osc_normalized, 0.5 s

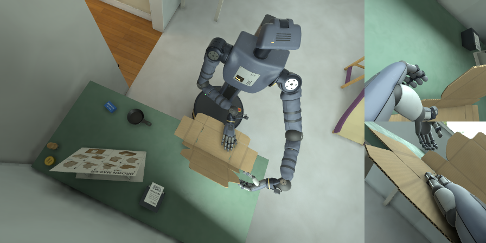R 416 115 731, 42 13 -90, 85 28 44, 30, tips 55 104 74, 27 144 96, 4 154 101, -17 145 97, -40 123 85. L 636 252 880, -19 -95 -26, -83 1 56, 56, tips 15 -11 124, 21 -82 125, 4 -82 125, -13 -83 122, -28 -85 109. Base. Camera 800 -135 1981, -27 -8 -96, -45 89 5

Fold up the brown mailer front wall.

[0.000, 0.000, 0.000, 0.000, 0.000, 0.000, 0.39, 0.000, 0.000, 0.000, 0.000, 0.000, 0.000, 0.007, -0.008, 0.018, 0.000, 0.000, 0.000, 0.000, 0.000, 0.000, 0.000, -0.030, -0.013, 0.000, 0.000, 0.000, -0.17, 0.000, 0.000, 0.000, 0.000, 0.000, 0.000, 0.000, 0.000, 0.000, 0.000, 0.000, 0.000, 0.000, 0.000, 0.000, 0.000, 0.000, 0.000]
